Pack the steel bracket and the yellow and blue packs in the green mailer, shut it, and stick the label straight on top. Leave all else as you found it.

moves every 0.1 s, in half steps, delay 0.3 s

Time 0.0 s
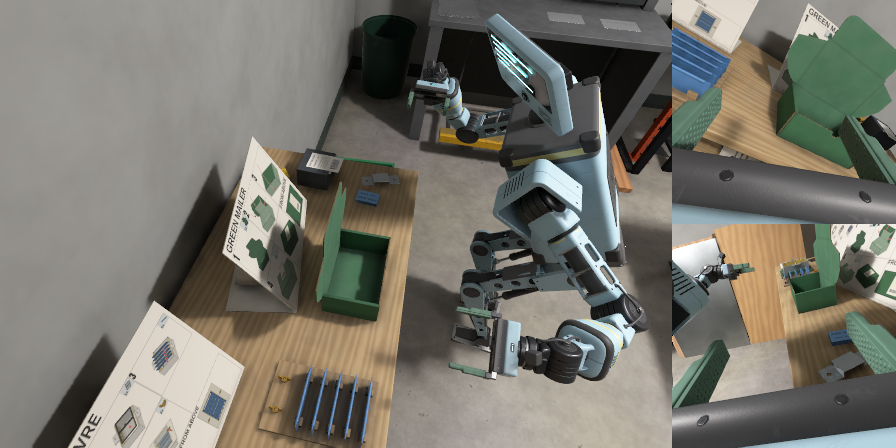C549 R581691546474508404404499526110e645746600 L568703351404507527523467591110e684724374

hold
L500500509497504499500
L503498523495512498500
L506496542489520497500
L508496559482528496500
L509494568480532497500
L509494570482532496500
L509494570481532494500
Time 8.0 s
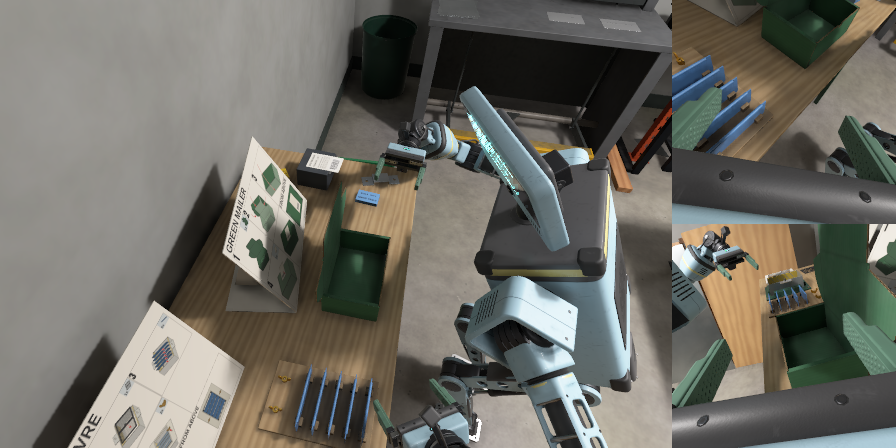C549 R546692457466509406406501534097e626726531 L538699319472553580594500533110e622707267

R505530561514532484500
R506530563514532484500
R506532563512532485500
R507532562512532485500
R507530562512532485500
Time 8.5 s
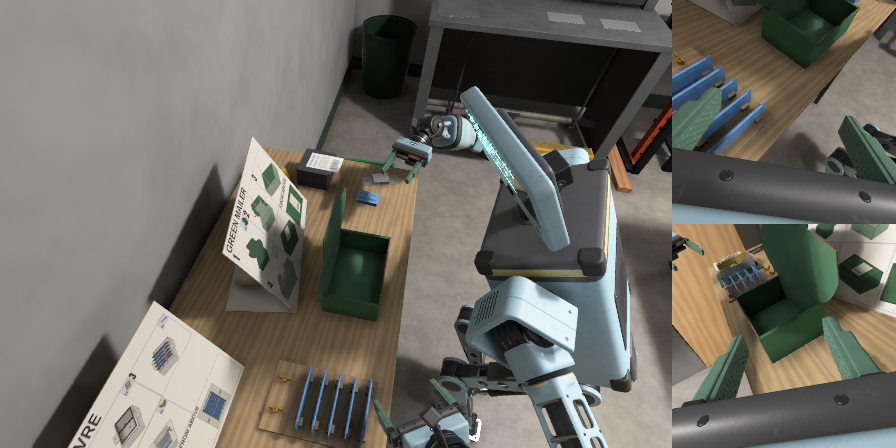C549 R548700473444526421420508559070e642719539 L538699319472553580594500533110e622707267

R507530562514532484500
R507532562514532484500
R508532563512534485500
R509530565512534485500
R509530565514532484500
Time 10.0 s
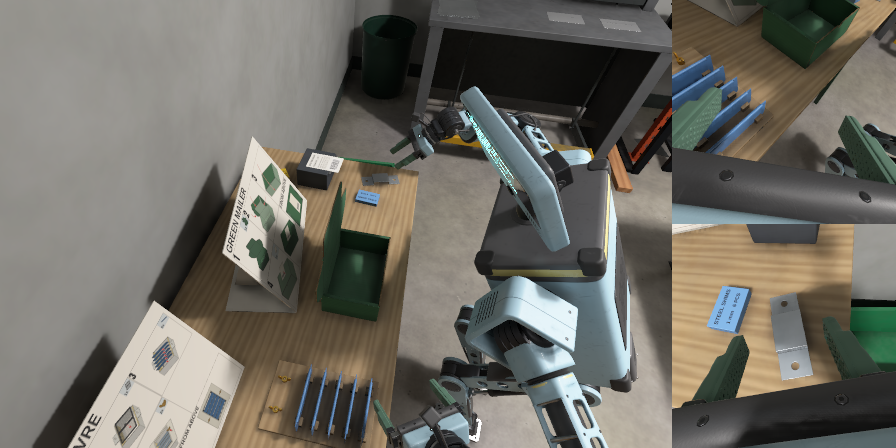C549 R554721518426567492490500599070e666705544 L538699319472553580594500533110e622707267

R493514499
R485528497e491506500
R476546497
R469556496
R469558496
R473552496
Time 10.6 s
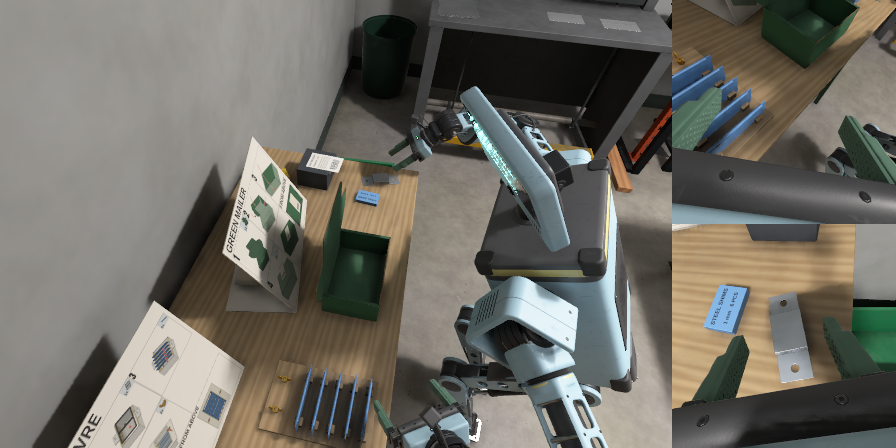C549 R553725517426567492490500599070e665705544 L538699319472553580594500533110e622707267

R478542496
R480532497
R486524498
R490516498
R496508500
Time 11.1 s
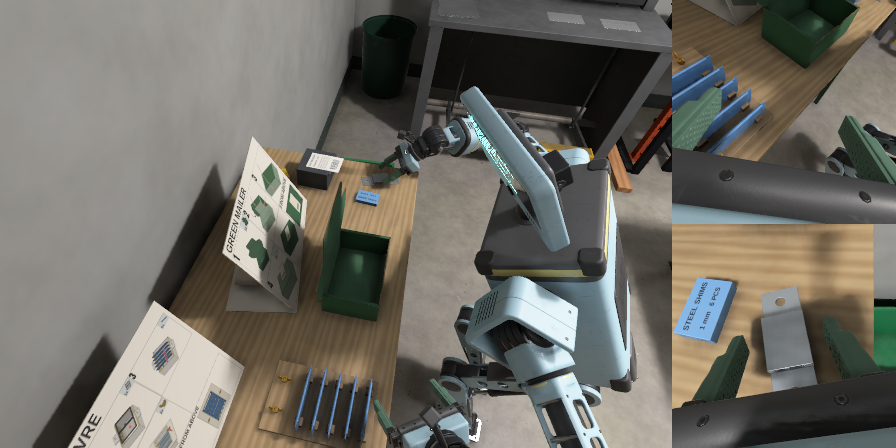C549 R545739516426567492489500599070e659712543 L538699319472553580594500533110e622707267

hold
hold
hold
R500500500500500500460
R500500500500500500460
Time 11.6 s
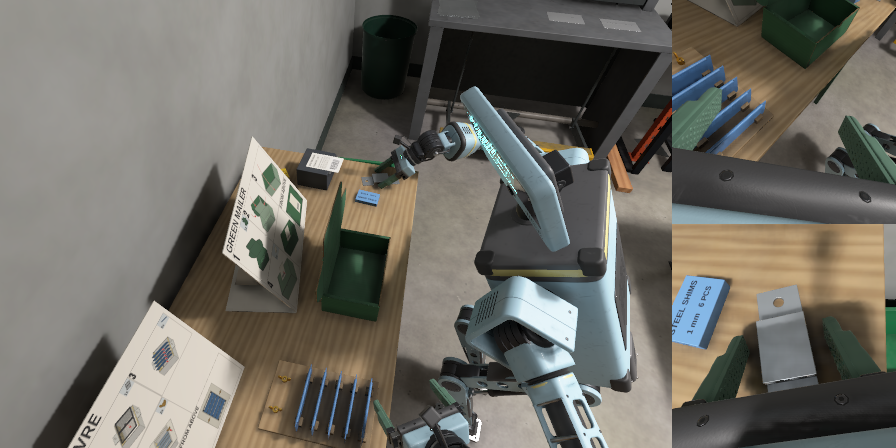C549 R543742516426567492490500599070e657715542 L538699319472553580594500533110e622707267

R500500500500500500460
R500500500500500500460
R500500500500500500490
R500500500500500500490
R500500500500500500490
hold
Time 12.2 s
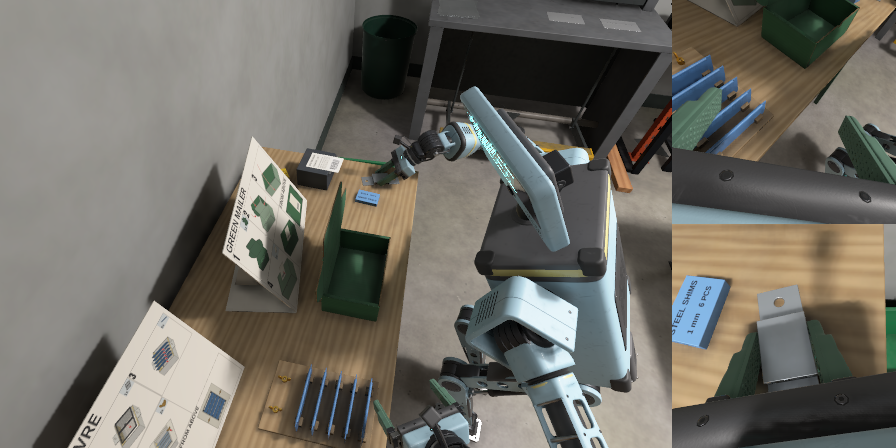C549 R543742516426567492490500599043e657715542 L538699319472553580594500533110e622707267

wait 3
R499486494500498500500
R497472486500496500500
R493458470500490500500
R493452452500486500500
R488450430500480500500e462488500
R484454414500474500500
R482458401500470500500
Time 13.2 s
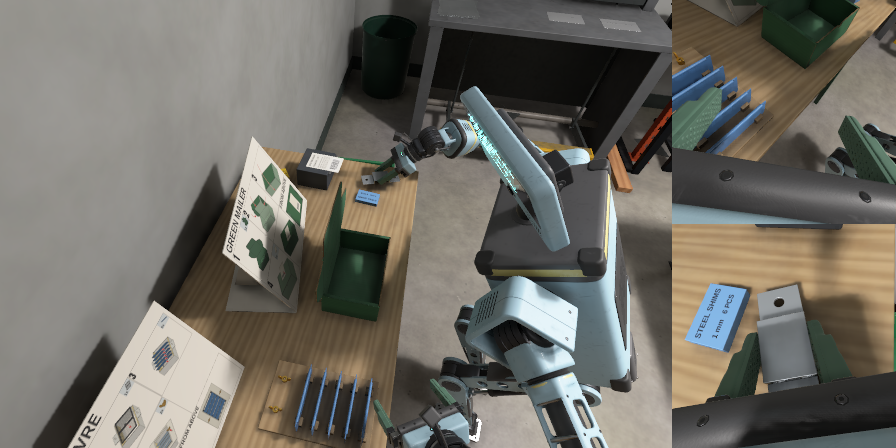C549 R542736511427567488484500599043e655714542 L538699319472553580594500533110e622707267

R482460397498468501500
R483462394498466501500
R483462394500466500500
R483462394500468500500e420484472
R483464394500468500500
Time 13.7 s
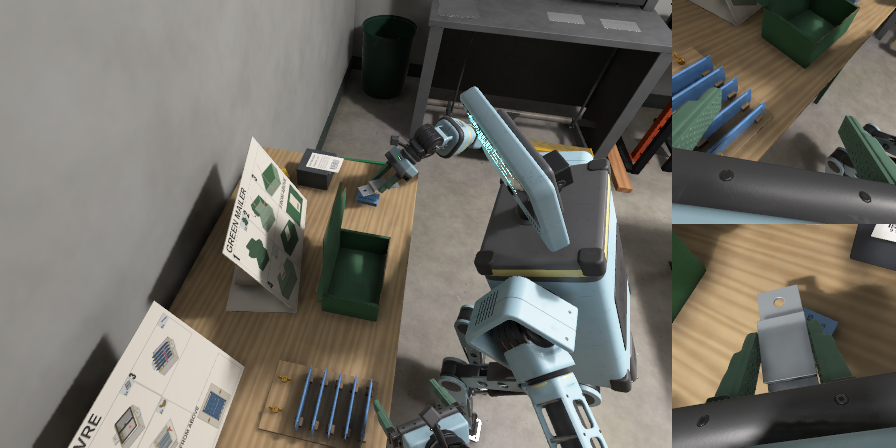C549 R537723483433567467456500590043e636712539 L538699319472553580594500533110e622707267

R481468395500468500500
R480476393498466501500
R477484392498466501500
R475492393501468502500
R474500394501468502500
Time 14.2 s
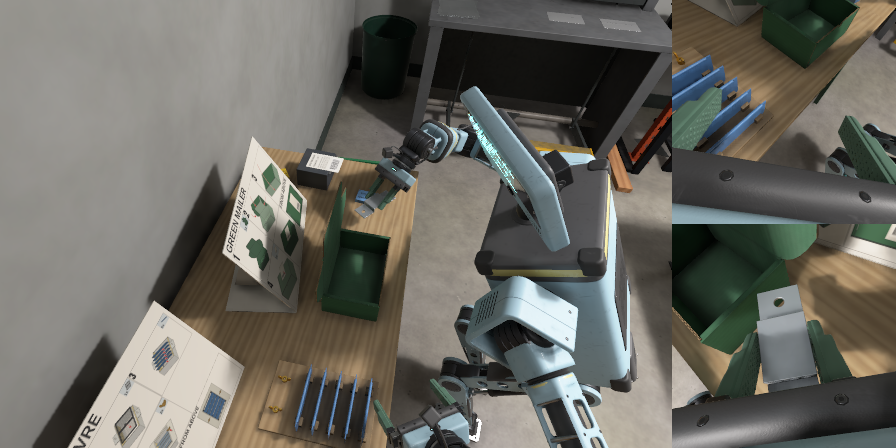C549 R532715454447567448430500572043e613709529 L538699319472553580594500533110e622707267

R472506395498468501500
R470508396498468501500
R470510396500466500500
R472512395500466500500
R472512399500470500500
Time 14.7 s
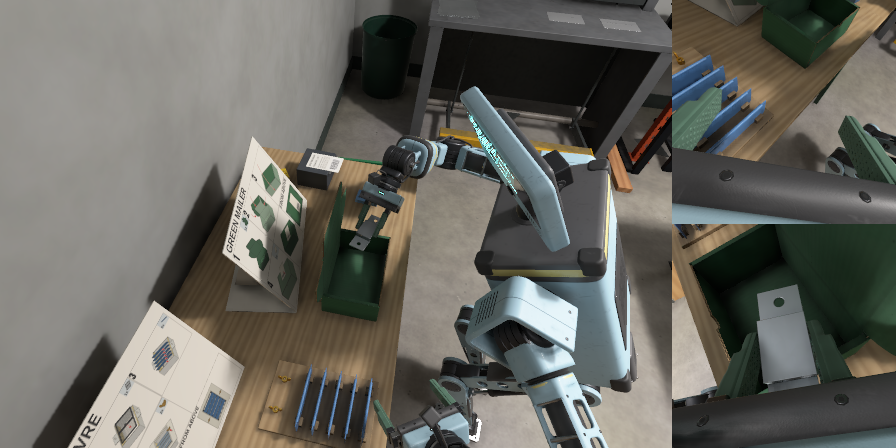C549 R525715427463567435413500550043e597709514 L538699319472553580594500533110e622707267

R477508417498476501500
R484506443498482501500
R492504472501490502500
R498500492
hold
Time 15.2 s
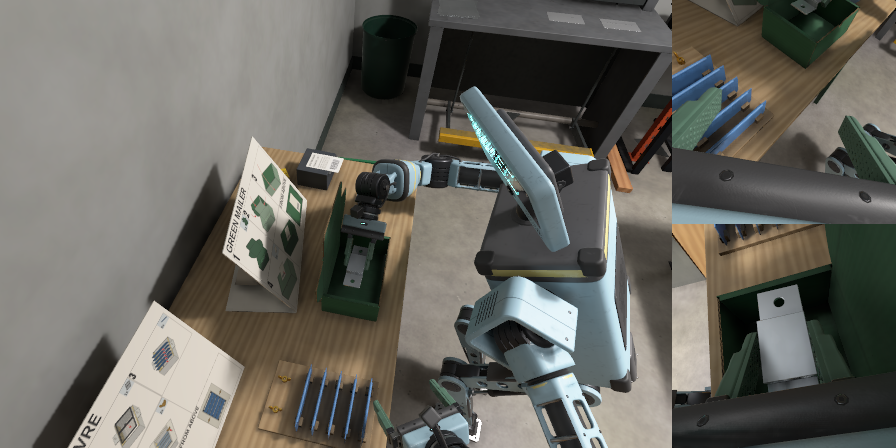C549 R518718402483567427403501523043e583708490 L538699319472553580594500533110e622707267

hold
R501514502
R500532504
R501550506
R501560506
R501564506
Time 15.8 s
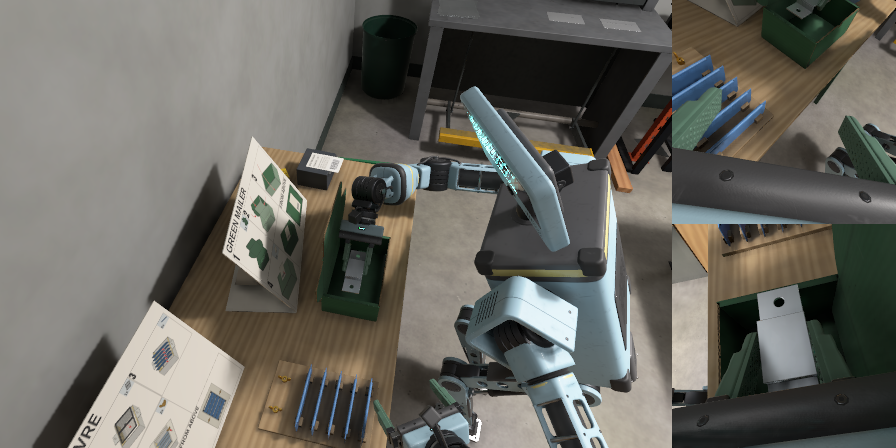C549 R518720400485567427402500521043e582709487 L538699319472553580594500533110e622707267

R502560504
R501548502
R500538500500502500500
R500526500
R500514500
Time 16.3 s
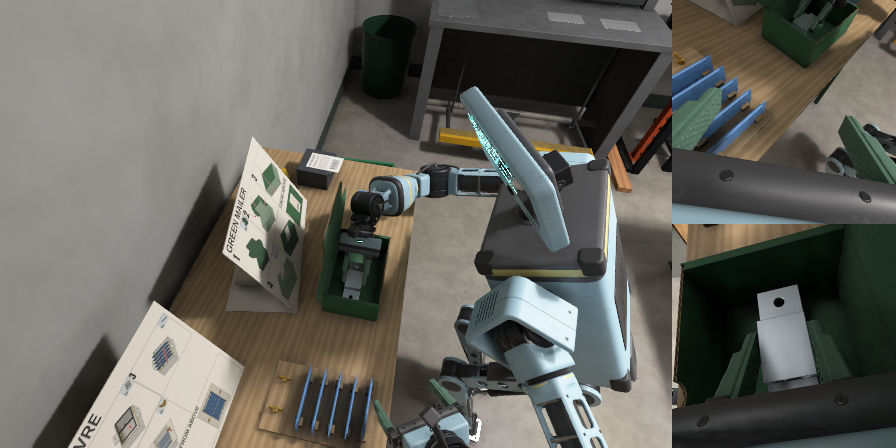C549 R518736401485567427402500520043e584718488 L538699319472553580594500533110e622707267

R500506500
hold
hold
R500500500500500500515
hold
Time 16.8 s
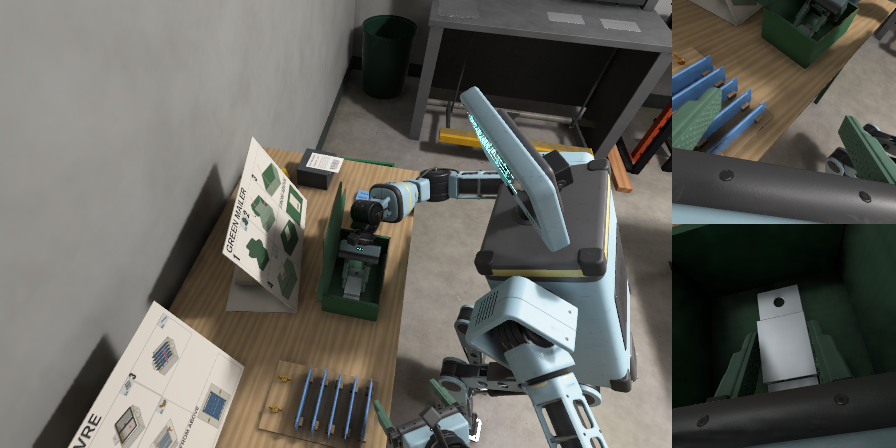C549 R518741401484567427402500521043e585720488 L538699319472553580594500533110e622707267

hold
hold
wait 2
R501482502
R501462502
R504440503
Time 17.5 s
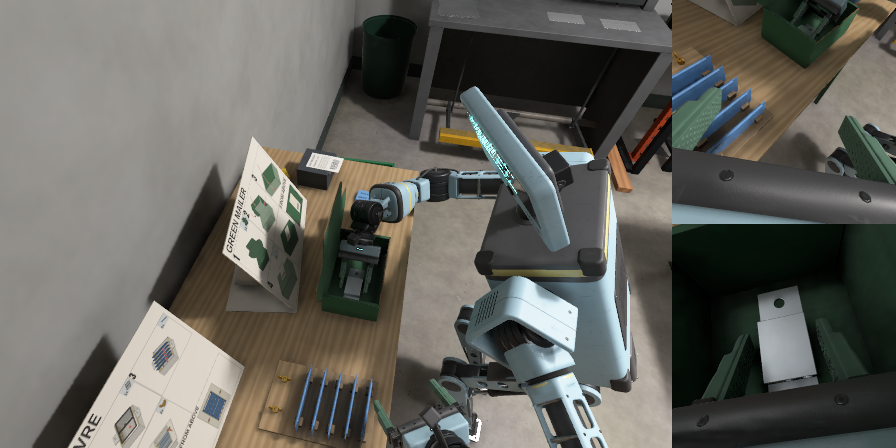C549 R518741401484567427402500521058e585720488 L538699319472553580594500533110e622707267

R505426506500502500500
R511424521498508501500
R519432533498514501500
R529448550498518501500
R534460566496522502500
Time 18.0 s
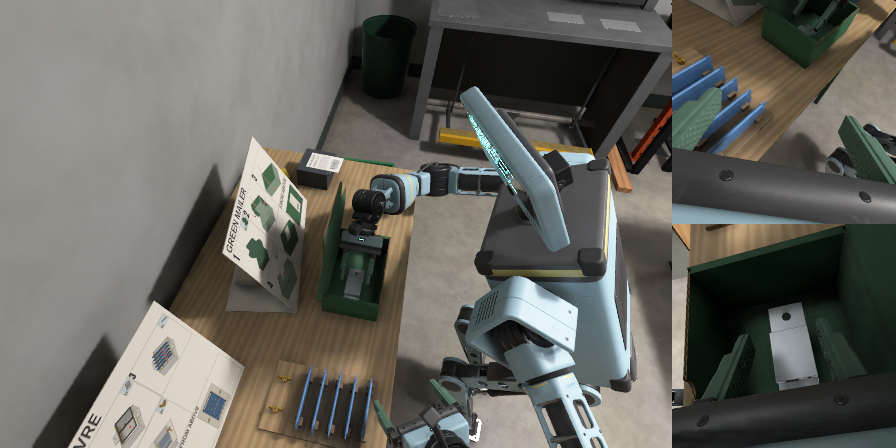C549 R518729402484567428402500522058e584714489 L538699319472553580594500533110e622707267

R540472581494524501500
R545482589496522500500
R546484596498518501500
R542484598498514501500
R541486600497510499500
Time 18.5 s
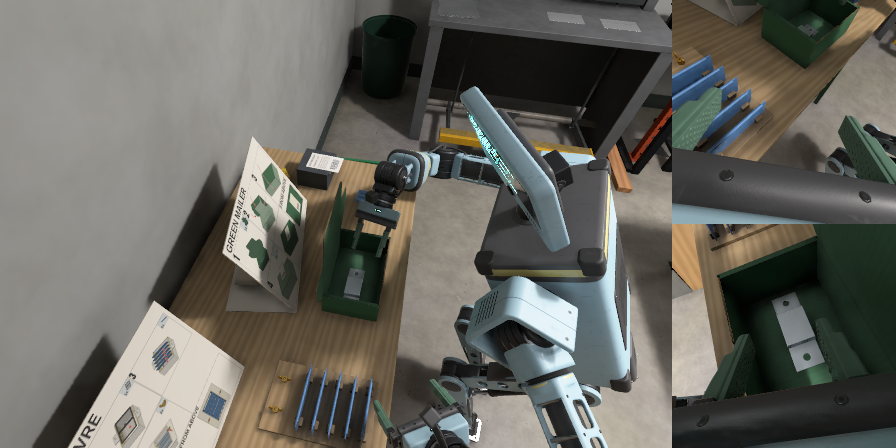C549 R526716417469564430408499540058e592711507 L538699319472553580594500533110e622707267

R541486600500510500500e577496566
R541486600500510500500e579492560
R541484600498508501500e582494552
R541486600497508499500
R540484597498510501500
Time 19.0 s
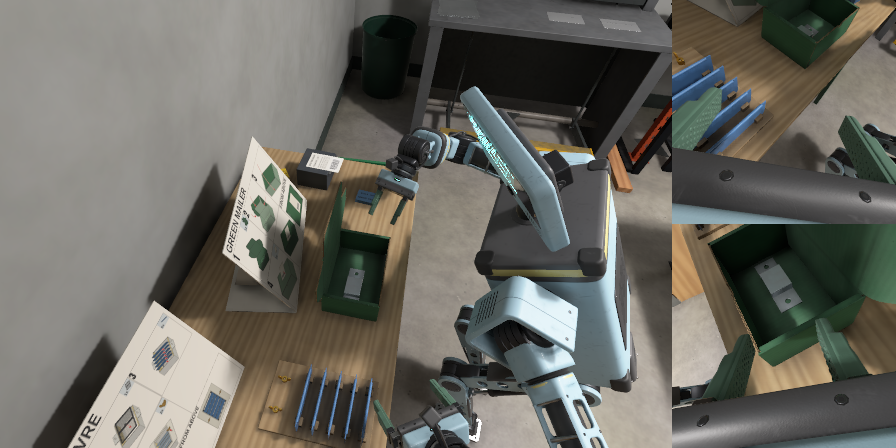C549 R538712444459563434415499552058e611712527 L538699319472553580594500533110e622707267

R532488578500508500500
R524492555500504500500
R510496528
R503498510
hold
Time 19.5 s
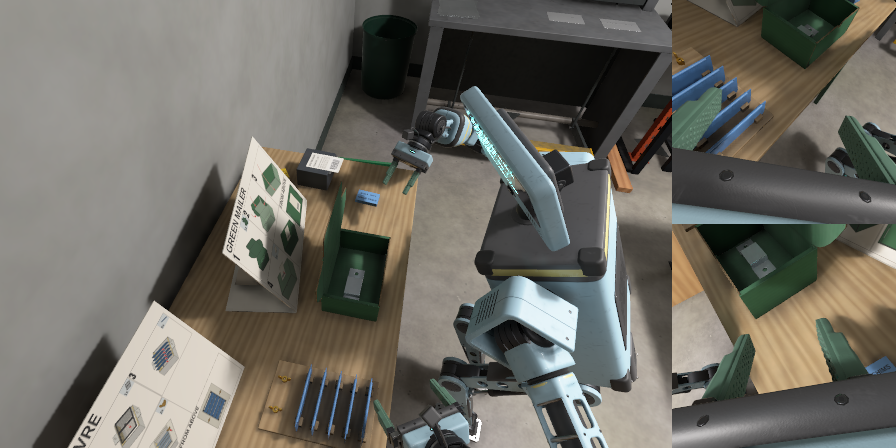C549 R549707469453561437420500560058e633710539 L539699319472553580594500533110e622707267

hold
B501500501
B508497509
B522492524
B536487540
R492506506 B547484550
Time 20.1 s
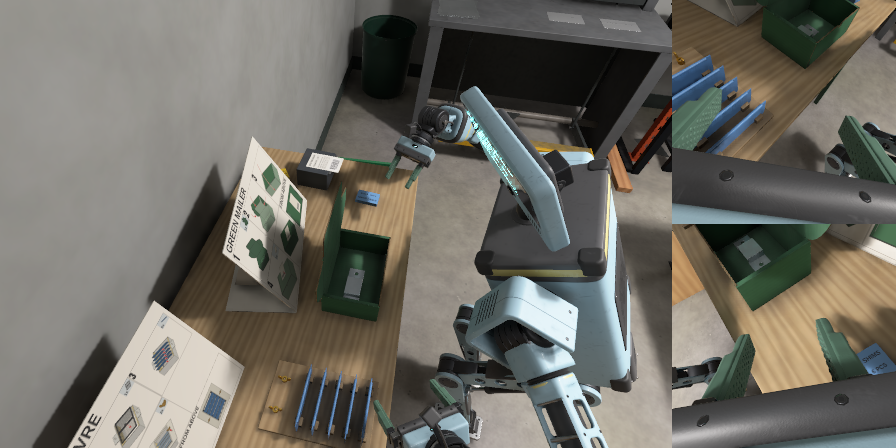C549 R550707473453561437420500560058e634710540 L539699318472553580594500533110e622707267

B550483554
B547484552
B539486543
B526491528
B511496512
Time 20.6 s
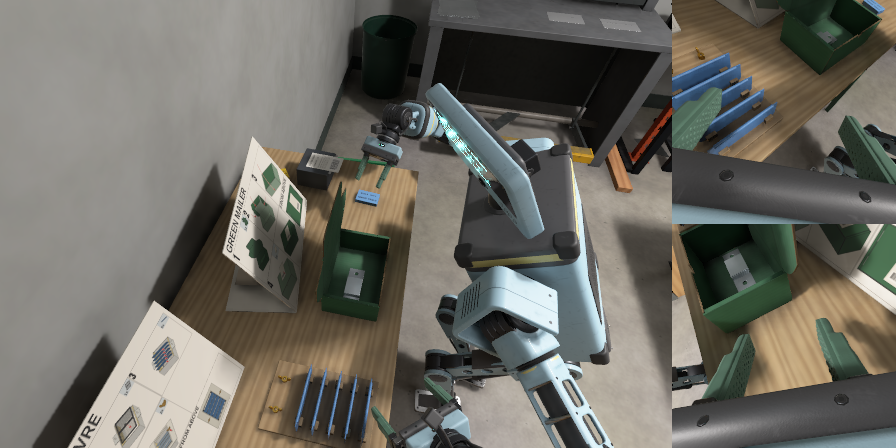C549 R521707471464561430411500546058e590710552 L535699317459553574587500549110e627707281

hold
hold
hold
hold
hold
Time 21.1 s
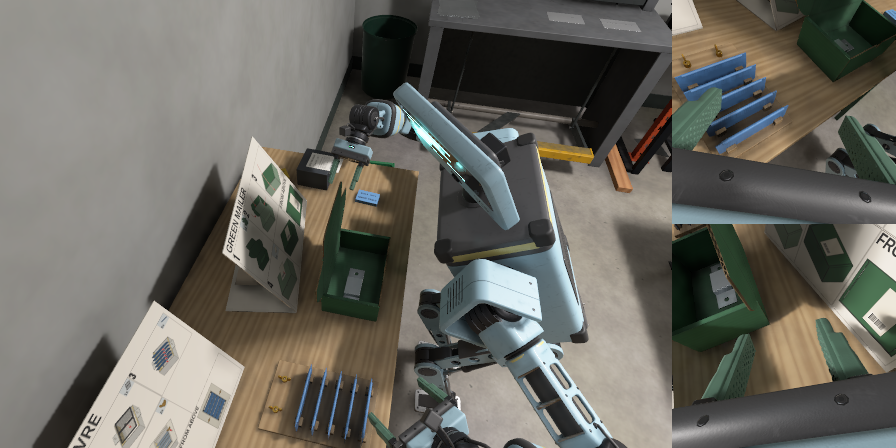C549 R509707469469561427408500539058e577710554 L535699316453553571584500555110e628707285

hold
hold
Re505488506
Re511472512
Re511462512
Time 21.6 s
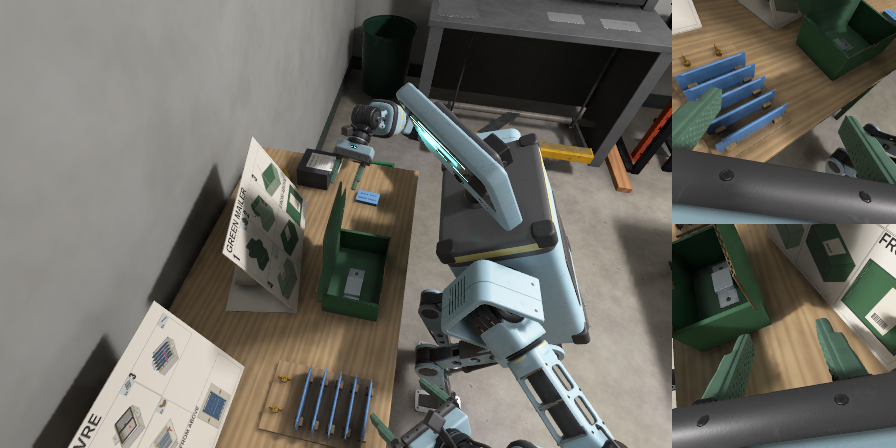C549 R510707469469561427408500539058e577710554 L535699316453553571584500555110e628707285

Re514458513
Re513458511
R500500500e512458510
Re510458506
R500498500e509458504
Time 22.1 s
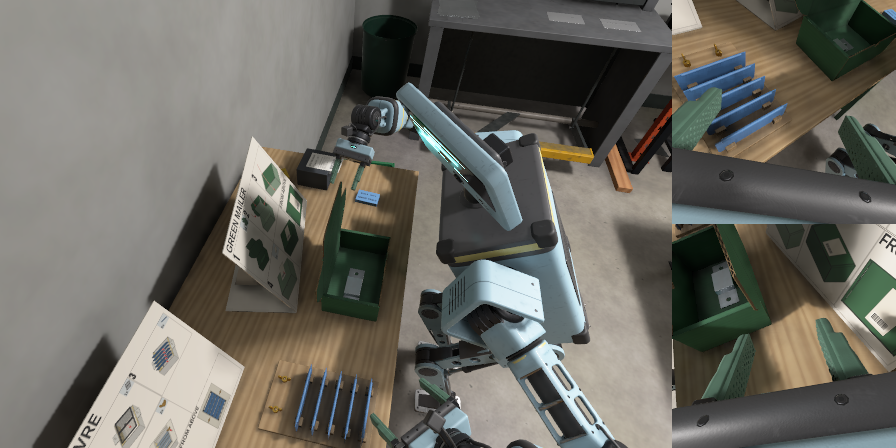C549 R509707469469561427408500539058e580700557 L535699316453553571584500555110e628707285

Re509464504
R500500500e512464505
Re508468503
hold
hold
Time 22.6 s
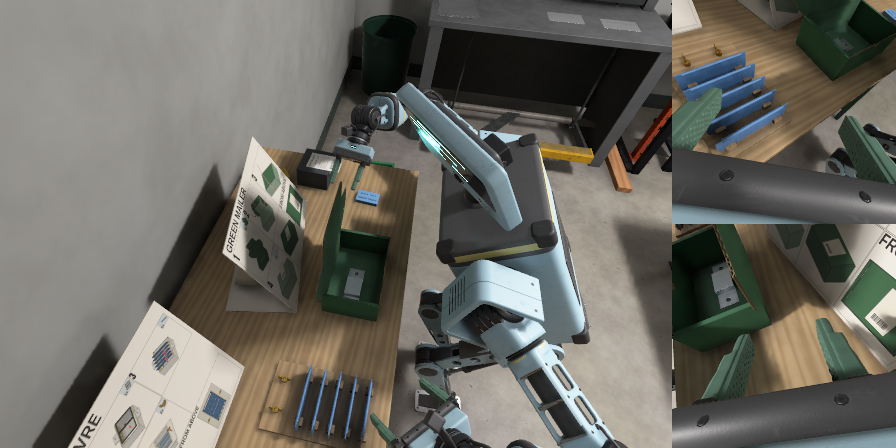C549 R509707469469561427408500539058e582692558 L535699316453553571584500555110e628707285

hold
hold
R480496508503506496520
R456490519508512494500
R433488528511520490500
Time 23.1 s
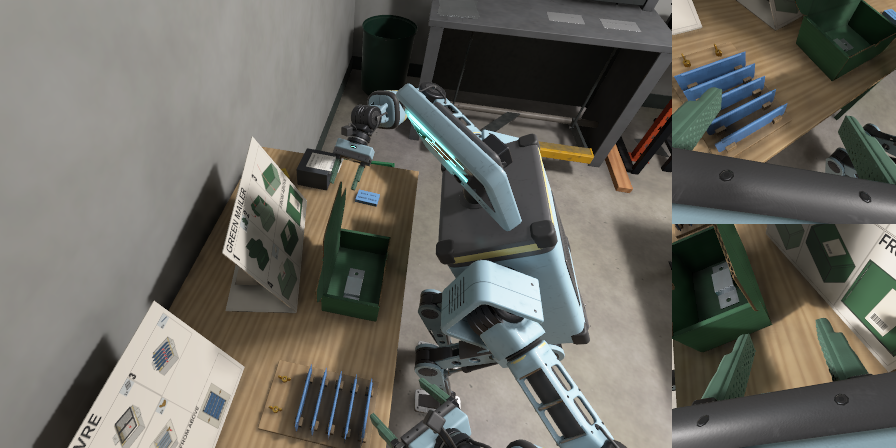C549 R509707469469561427408500539058e583688559 L535699316453553571584500555110e628707285

R416486537513526486500e455466470
R413490546515528485500e455460467
R418498550517528484500
R424512558517530484500
R431524566515530485500
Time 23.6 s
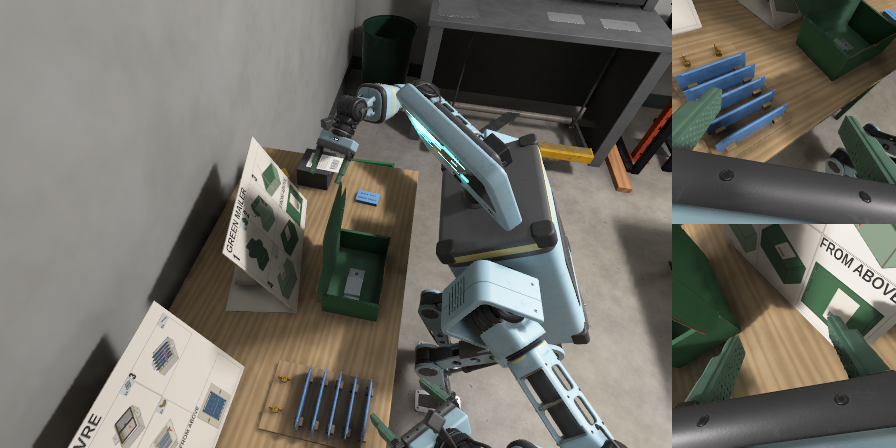C549 R493704476464570439416504554078e576683554 L535699316453553571584500555110e628707285

R438534571515530485500
R444542574517530484500
R447546575517528484500
R448548577515528485500
R449548579515530485500
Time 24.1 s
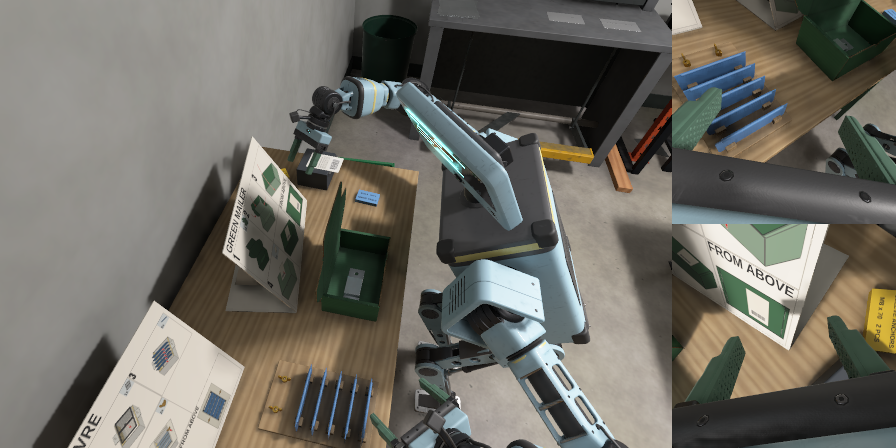C549 R473711495462585463437506577078e564677545 L535699316453553571584500555110e628706285

R451546575515528485500
R462538561514522488500
R473528543511516492500
R485516524507510496500
R495506507502504499500
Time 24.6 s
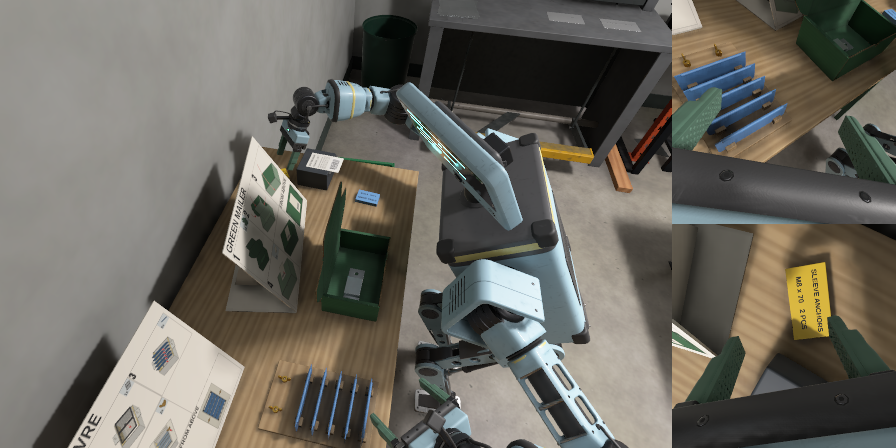C549 R461722514467593482456502590078e556679536 L535699316453553571584500555110e628706285

hold
hold
R492516497
R481534494
R474554489
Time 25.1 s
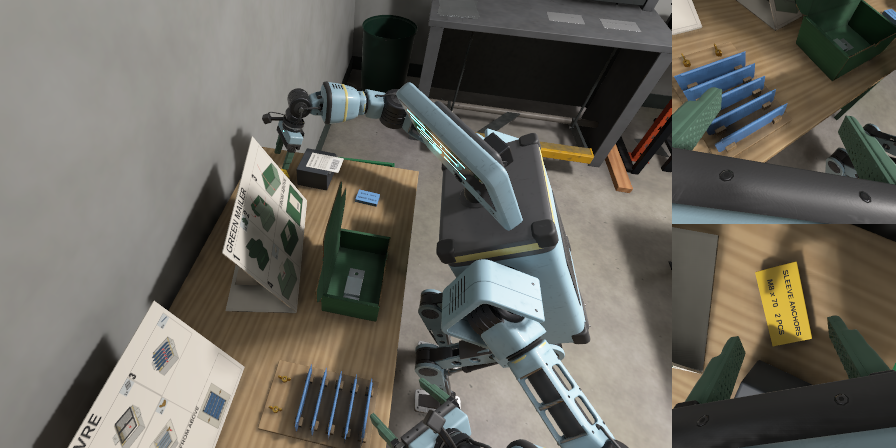C549 R458725518469594487462500592078e552680532 L535699316453553571584500555110e628706285

R471562488
R471560488
R474548489
R482534491
R488520495
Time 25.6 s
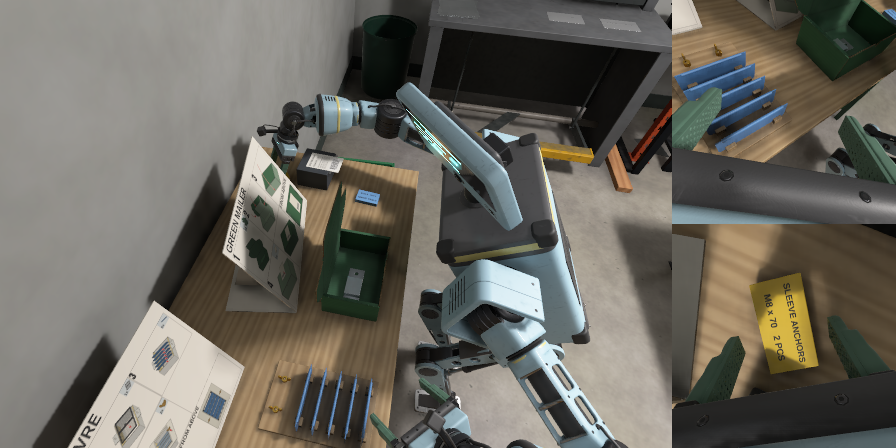C549 R452738515469594487462500592078e546687524 L535699316453553571584500555110e628706285

R495510498
hold
R501500502
hold
hold
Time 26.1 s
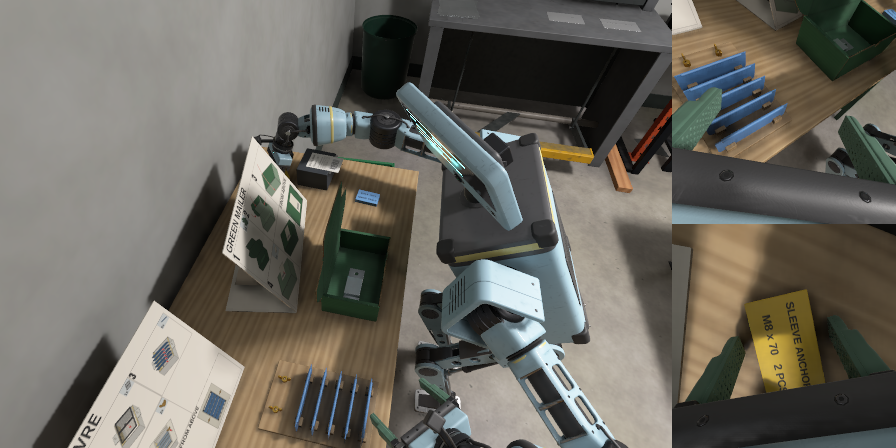C549 R449743514468594487462500592078e543691519 L535699316454553571584500555110e628706285

hold
R500500500500500500460
R500500500500500500460
R500500500500500500460
R500500500500500500460
R500500500500500500490
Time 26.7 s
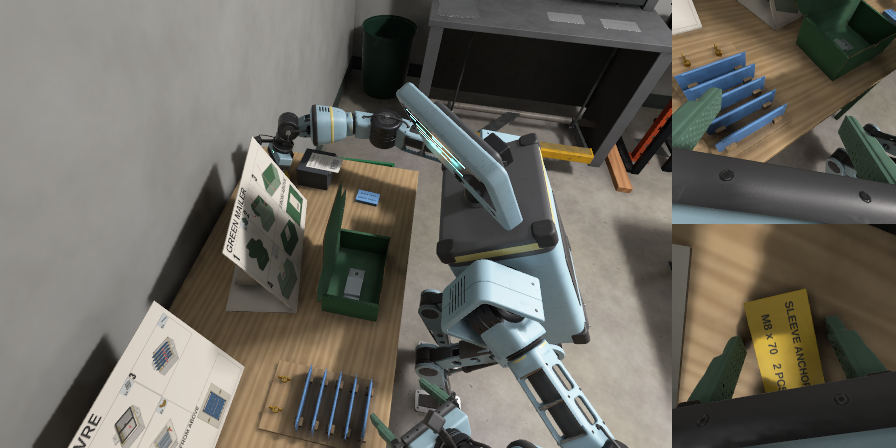C549 R449743514468594487462500592061e543690520 L535699316453553571584500555110e628706285

R500500500500500500490
R500500500500500500490
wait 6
Re501514502
hold
Re497520499
hold
R500502500e496520497
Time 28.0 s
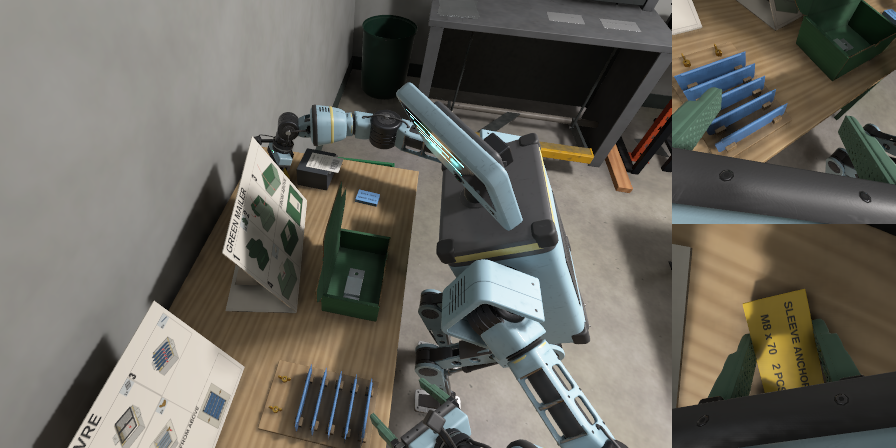C549 R449743514468594487462500592051e543692520 L535699316453553571584500555110e628706285

Re498524496
hold
R501490502e499506498
R503474501
R505450497
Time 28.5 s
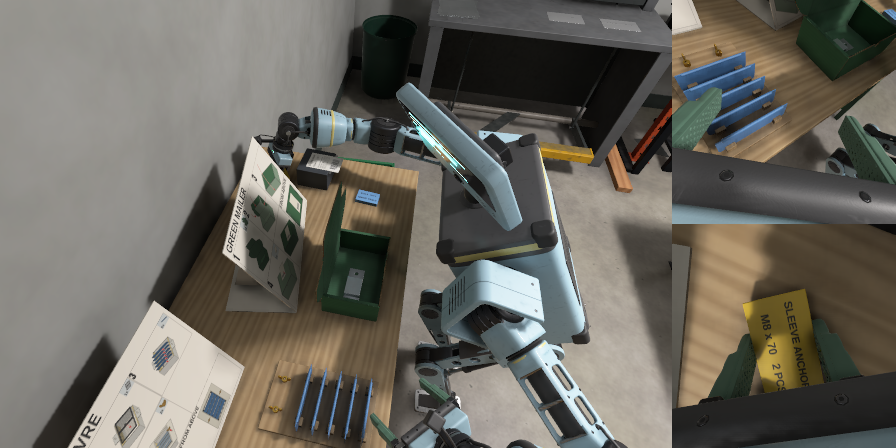C549 R449743514468594487462500592051e543697519 L535699316453553571584500555110e628707285

R512428496500502500500
R518414495500504500500
R524410494500506500500
R535416489499506498500
R545426483499506498500
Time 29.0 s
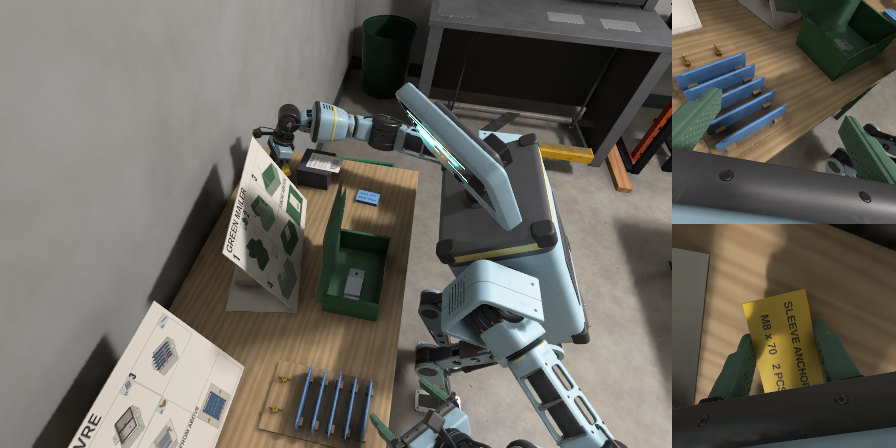C549 R450733514468594487462500593051e544694521 L535699316454553571584500555110e628707285

R556442477500508500500
R568458471500510500500e540488556
R581476464499510498500e542498555
R589486458499510498500
R591494454499510498500
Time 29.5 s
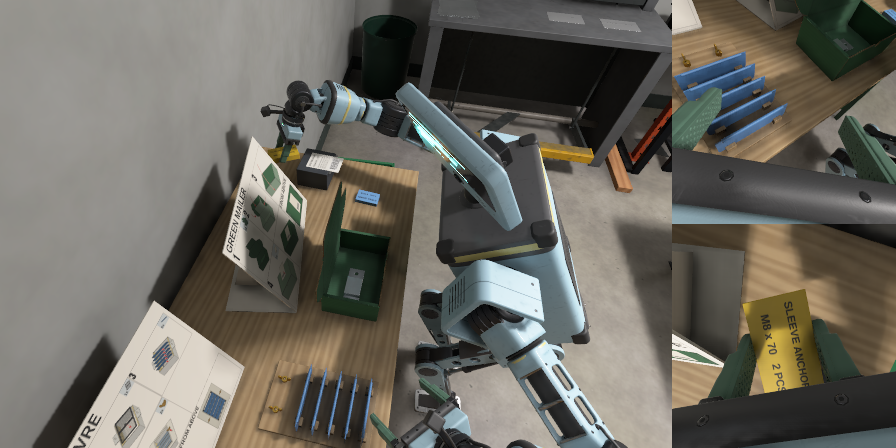C549 R461712510467594490469499595051e550687530 L535699316454553571584500555110e628707285

R593500453499510498500
R595500452499512498500
R597500453499512498500
R597500453499510498500
R597500452499510498500
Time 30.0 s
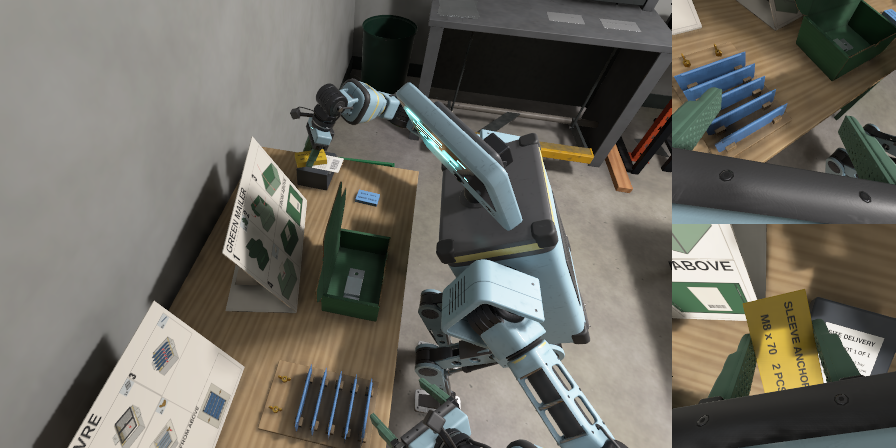C549 R484708499466594493478499598051e561687543 L535699316454553571584500555110e628706285

R593500449499510498500e511488508
R588500447499510498500e504486503
R578502441499510498500e493470490
R566504432499508498500e482460478 Le504496500
R548506419e462464459
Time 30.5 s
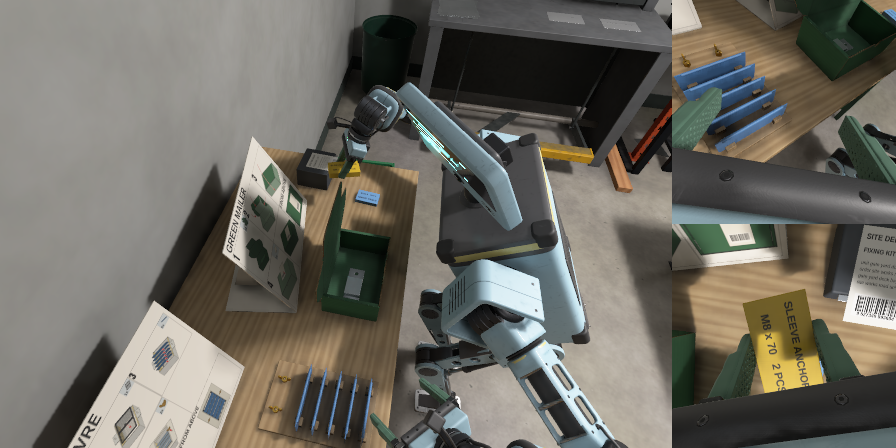C549 R513708485465594497490499599051e567686548 L535699316453553571584500555110e628707285

R532508411499502498500e447474442
R519508402e445460430 Le497506499
R511514397499500498500e447456421
R507512393
R505512393
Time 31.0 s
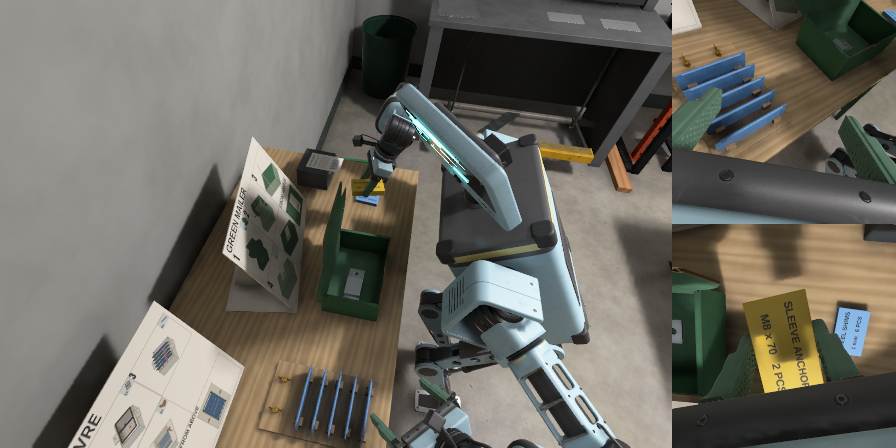C549 R526709467465594499495500600051e559678540 L535699316454553571584500555110e628706285

R500512396500502500500
R496512398500504500500
R488514400498508501500
R478518403498514501500
R468520409498520501500
